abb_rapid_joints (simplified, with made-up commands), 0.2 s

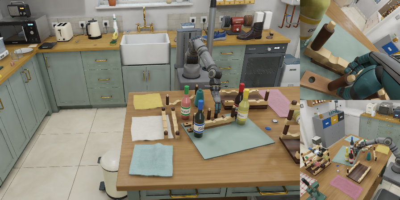R joints 7 41 21 79 -42 31 41, 644 68 81, 1 0 -100, 100 -10 1, 31, tips 12 18 105, 20 61 105, 5 62 105. Torso joints 580. Base. Camera 1899 -311 908, -86 -2 -51, 0 100 -4
MoveAbsJ [6.8,40.5,21.2,79.0,-41.6,30.7,41.0], v10, fine, tool0;
g_MoveTo 31.4;
Set_thumb [12.2,17.5,104.7];
Set_index [20.3,61.3,105.3];
Set_middle [5.2,61.7,105.1];
Set_torso [579.7];
Set_base [0.0,0.0,0.0];

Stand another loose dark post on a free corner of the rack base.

MoveAbsJ [5.7,41.5,19.5,80.0,-42.7,28.5,42.9], v80, fine, tool0;
g_MoveTo 31.5;
Set_thumb [12.3,17.3,104.7];
Set_index [20.7,60.6,105.3];
Set_middle [5.2,61.8,105.1];
Set_base [0.0,0.1,0.0];
